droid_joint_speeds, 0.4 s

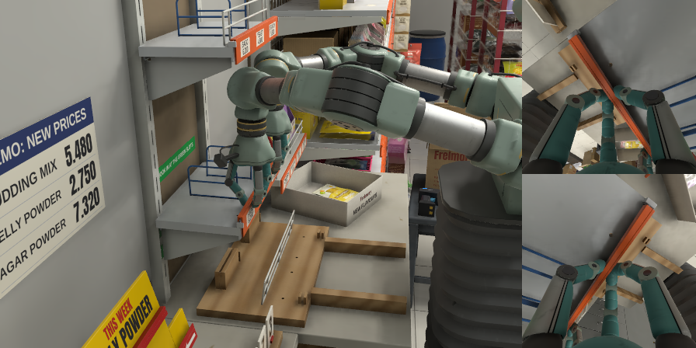R joints 103 15 -97 66 -115 111 14, 603 -91 1024, 2 0 -100, -100 0 -2, 5, tips 0 -14 146, 7 7 143, -3 7 145. L joints 113 15 -117 68 -91 95 17, 602 109 1024, 2 0 -100, 100 0 2, 4, tips 0 15 145, 4 -5 145, -6 -6 143. Torso joints 343. Base. Camera 325 1193 1517, 22 -91 -36, -97 -22 -3

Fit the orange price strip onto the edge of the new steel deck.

[-0.01, 0.01, 0.00, 0.03, 0.00, -0.01, 0.02, 0.79, 0.000, 0.000, 0.000, 0.000, 0.000, 0.000, 0.000, 0.000, 0.000, -0.01, 0.01, 0.00, 0.03, -0.01, -0.02, 0.03, 0.80, 0.000, 0.000, 0.000, 0.000, 0.000, 0.000, 0.000, 0.000, 0.000, 0.000, 0.000, 0.000, 0.000]
